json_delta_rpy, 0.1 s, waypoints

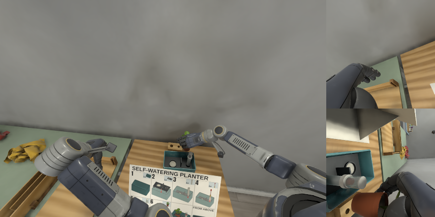R 543 -270 191, 60 5 -80, -13 99 -4, 51, tips 19 12 125, 21 79 127, 4 77 126, -13 107 122, -28 104 102. L 440 169 350, 0 0 -100, -100 0 0, 96, tips 15 12 123, 21 -106 124, 4 -106 125, -13 -107 122, -28 -104 102. Base. Camera 119 -21 815, 79 -17 -60, -21 -98 0

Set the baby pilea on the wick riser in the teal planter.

{"right": {"position": {"x": -29.0, "y": 88.2, "z": -12.2}, "rotation": {"roll": -0.9, "pitch": 1.9, "yaw": 13.4}, "grip": 0.37, "thumb": {"thumb_x": -0.8, "thumb_y": 3.8, "thumb_z": -0.2}, "index": {"index_x": 0.0, "index_y": 0.5, "index_z": 0.1}, "middle": {"middle_x": 0.2, "middle_y": -3.5, "middle_z": -0.9}, "ring": {"ring_x": 0.1, "ring_y": -0.6, "ring_z": 0.0}, "little": {"little_x": -0.1, "little_y": -0.1, "little_z": 0.3}}, "left": {"position": {"x": 0.1, "y": 0.2, "z": 0.3}, "rotation": {"roll": -0.1, "pitch": -0.1, "yaw": 0.0}}, "base": {"forward": 0.3, "left": 0.3, "turn_left": 0.0}}
